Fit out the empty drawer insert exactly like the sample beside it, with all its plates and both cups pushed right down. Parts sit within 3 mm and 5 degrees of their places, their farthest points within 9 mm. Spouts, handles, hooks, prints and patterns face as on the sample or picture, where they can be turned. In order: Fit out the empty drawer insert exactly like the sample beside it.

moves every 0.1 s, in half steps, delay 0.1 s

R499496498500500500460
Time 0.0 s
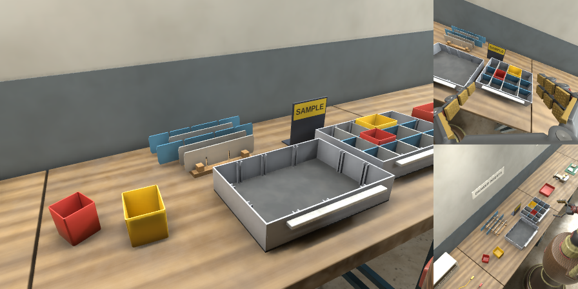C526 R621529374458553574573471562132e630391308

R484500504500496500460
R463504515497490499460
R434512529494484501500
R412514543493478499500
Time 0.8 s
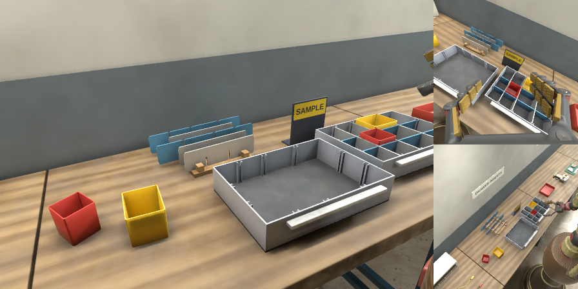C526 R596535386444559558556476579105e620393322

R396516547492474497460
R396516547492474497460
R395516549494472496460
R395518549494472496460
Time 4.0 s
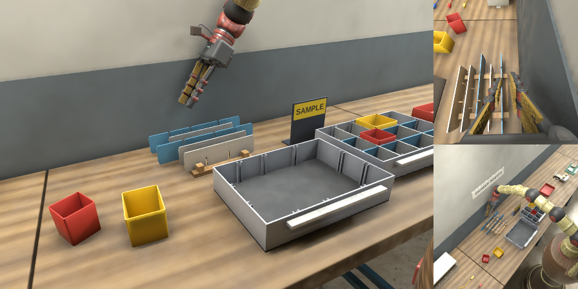C526 R478559445447580472454500589018e546451377

hold
R503496496
R516504492
R530516489
R530536489
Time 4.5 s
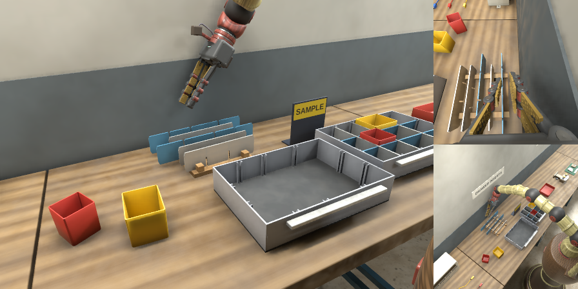C526 R480560444447580472454500589018e547450377

R519554493
R506568495499500498500
R501566497
R498556496
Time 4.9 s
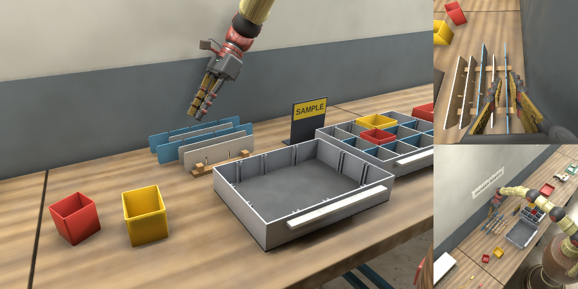C526 R484572444447580472453501589018e548460379

R500544496
R502528495
R502516495
R500506496
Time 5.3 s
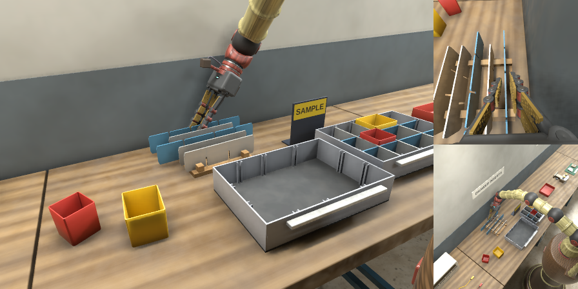C526 R484580443447580472453501588018e547465379

hold
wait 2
R501496497
hold
R501496497500500500482
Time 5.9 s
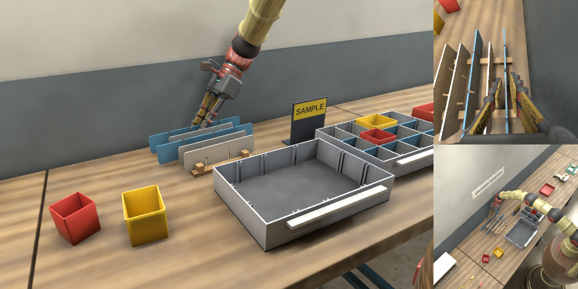C526 R484582443447580472454501589018e547466379

hold
hold
hold
hold
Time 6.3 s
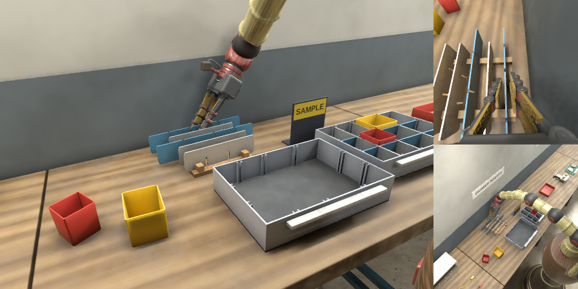C526 R484582444447580472454501589015e547466379

hold
hold
hold
hold
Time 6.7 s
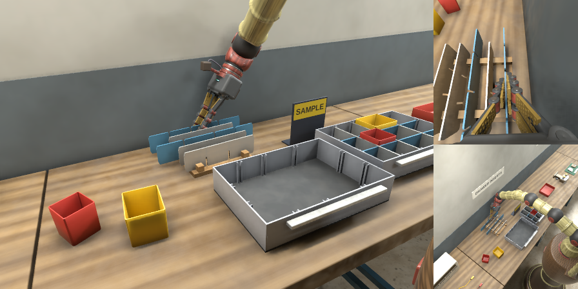C526 R484582444447580472454501589002e547466379

hold
R500482496
R500458496
R504428491
R515406481
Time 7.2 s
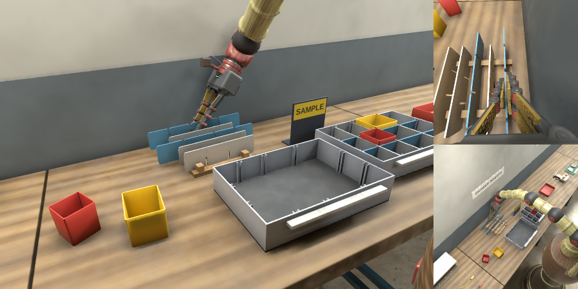C526 R484577443447580472454500589002e548463379

R531412459500500500500
R553436437
R566468419500502500500
R572484413
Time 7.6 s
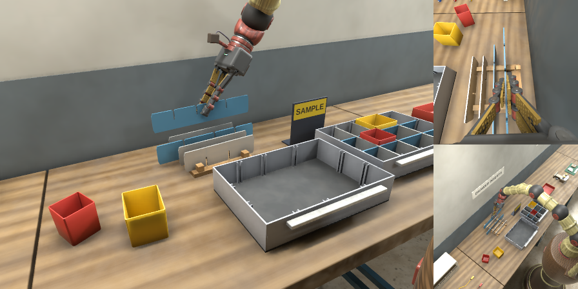C526 R493562432447580474455499589002e553437373

R573494411
R574498412497500499500
R574498412
R574498412497502499500
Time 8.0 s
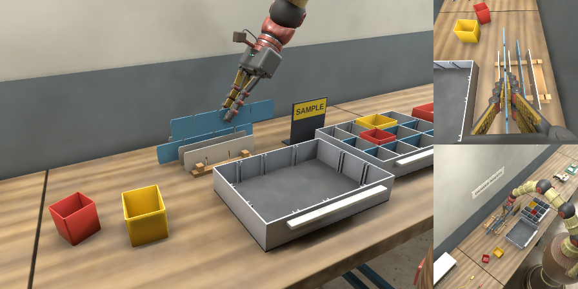C526 R509562415446580474456499590002e561424368

R573496411
R573498411
R573500411500500500500
R573502411
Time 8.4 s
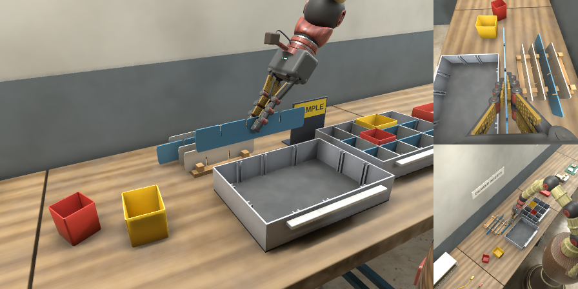C526 R524562397446580475457500590002e569416362

R568506418499502498500
R558512430
R543520449
R525522469
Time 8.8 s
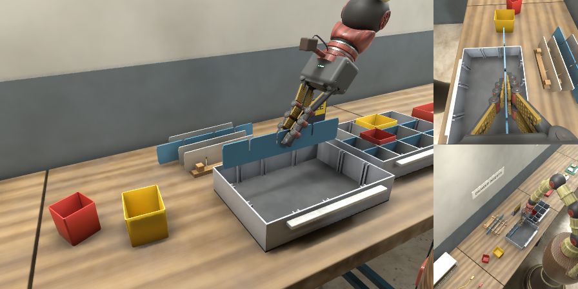C526 R535564384446580475458500591002e575412359

R509516486500500500500
R502506495
hold
hold
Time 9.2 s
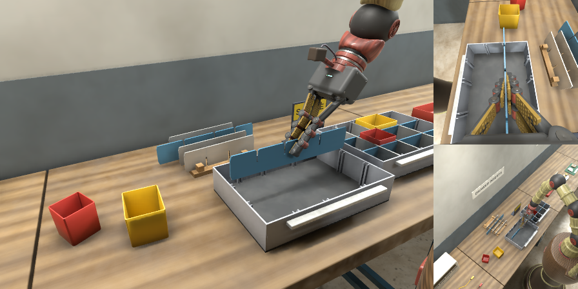C526 R537567382446580475458500591002e577414360

hold
hold
R500502496
R500506496500498500500
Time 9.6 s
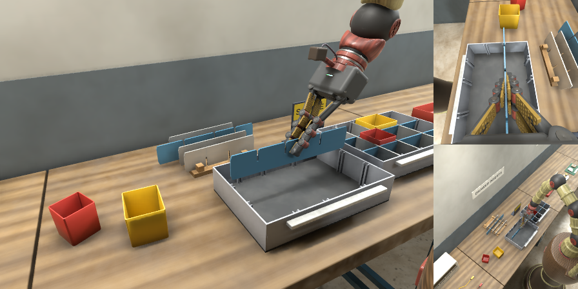C526 R537567381446580475458500591002e577414360

R499510494
R500512496
R500518496
R500522496
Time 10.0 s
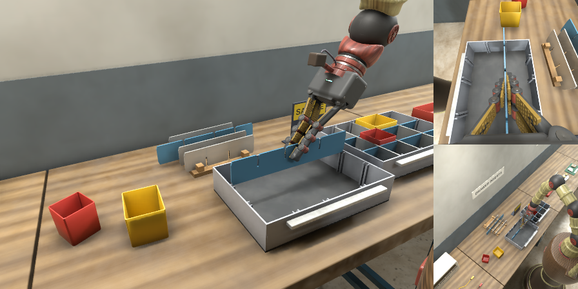C526 R537571381446580474458500591002e577417361

R499530498
R499538498
R498542496
R501538497
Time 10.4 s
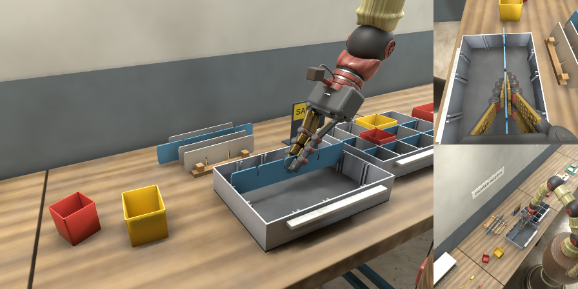C526 R537579381446580474458500591002e577424365

R500526496
R500514496
R499504498
hold
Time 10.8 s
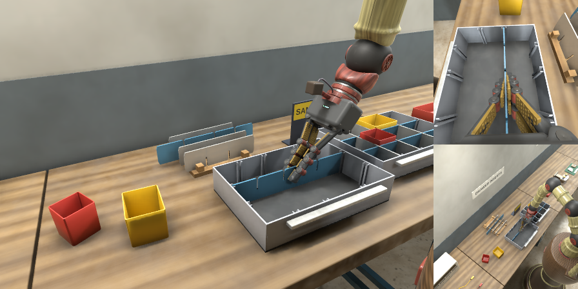C526 R537583381446580475458500591002e577428367

hold
hold
R501494497
R501490497
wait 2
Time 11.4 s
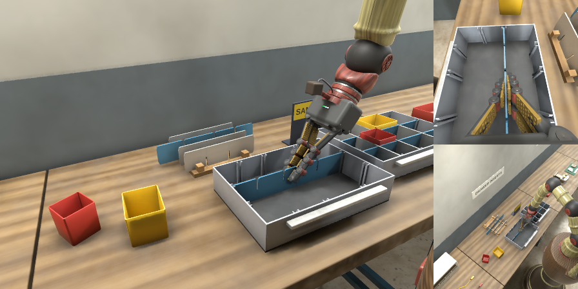C526 R537583381446580475458500591002e577427367

hold
hold
R501484497
R501470497
R501454497
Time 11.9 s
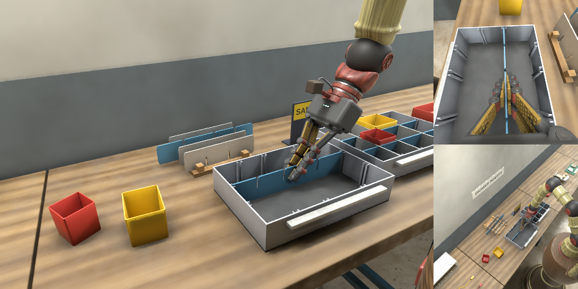C526 R538581381446580475458500591002e577425365

R500444496
R498438496
R498438496
R498448496
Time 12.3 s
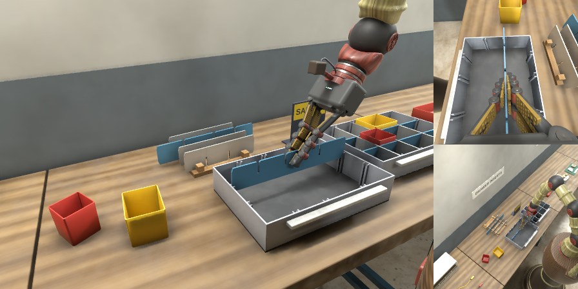C526 R538572381446580475458500591002e577418362

R501462497
R501480497
Re495494516
R499496498
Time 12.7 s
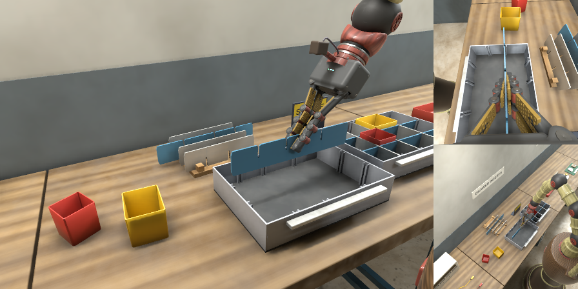C526 R538564381446580475458500591002e578412358

hold
hold
hold
hold
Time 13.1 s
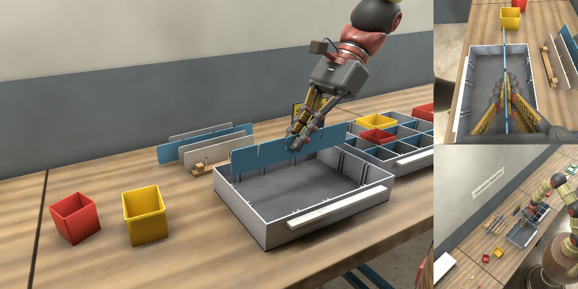C526 R538564381446580475458500591002e577412359

R499512498499500498500
R499526498
R499528498
R499520498
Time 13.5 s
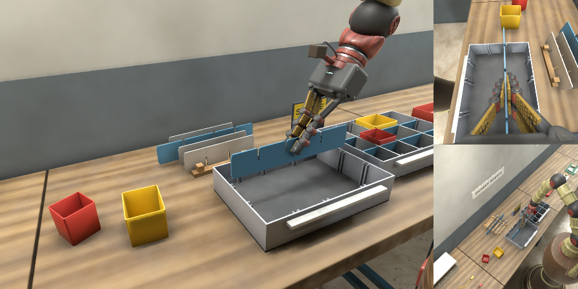C526 R538567381447580474457501591002e577414361

R500518496
R499522494
R498530496
R499538498
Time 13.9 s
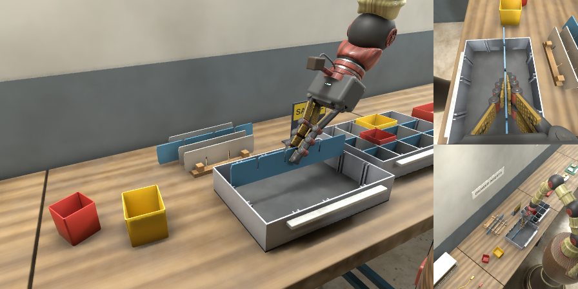C526 R537572381446580474458501591003e577418363

R499542498
R499538498
R500526496
R500514496
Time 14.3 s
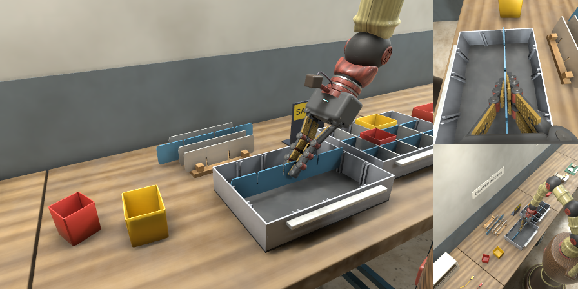C526 R537581381446580474457501591003e577425367

R500506496
hold
hold
hold
